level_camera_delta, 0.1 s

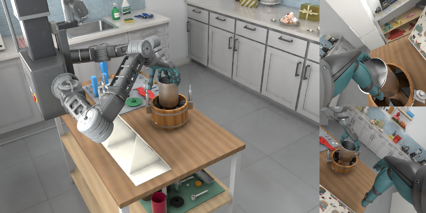R -35 641 1279, 0 100 0, 76 0 65, 96, tips 15 -12 123, 21 106 124, 4 106 125, -13 107 122. L -3 778 1573, 0 100 0, -78 0 63, 96, tips 14 11 123, 21 -110 122, 4 -109 125, -13 -104 122. Base. Camera 1035, -3 51 86, 100 6 0

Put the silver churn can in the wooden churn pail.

R500500500 L500527501500500500495t497480502i498519505m501516502r502509502
